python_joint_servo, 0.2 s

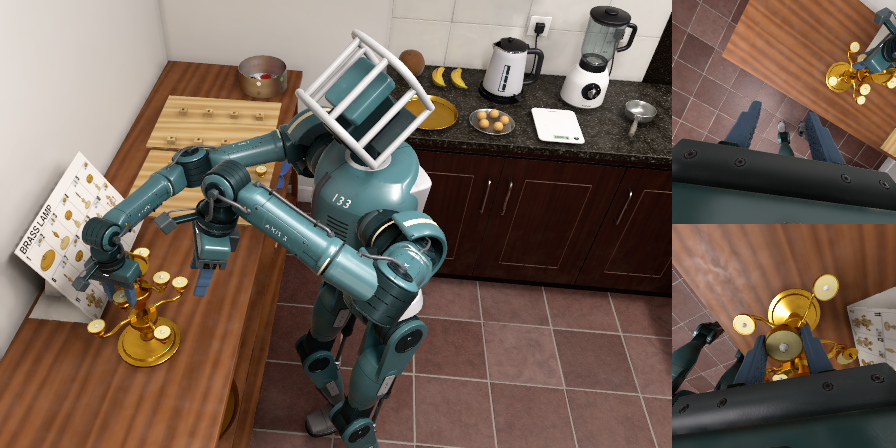R joints 84 11 -77 52 -101 96 -8, 597 -96 267, -2 -1 -100, 74 -67 -1, 40. L joints 135 40 -98 89 113 -98 38, 469 192 578, 30 -6 -95, -21 -98 0, 55. Torso joints 486. Base. Camera 608 947 1407, -35 -64 -68, -90 44 4
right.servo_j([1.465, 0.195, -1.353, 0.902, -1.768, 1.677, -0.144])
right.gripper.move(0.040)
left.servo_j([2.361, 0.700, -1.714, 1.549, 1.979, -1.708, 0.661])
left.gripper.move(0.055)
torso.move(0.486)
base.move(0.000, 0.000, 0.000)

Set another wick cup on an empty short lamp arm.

right.servo_j([1.462, 0.195, -1.354, 0.902, -1.769, 1.673, -0.144])
right.gripper.move(0.030)
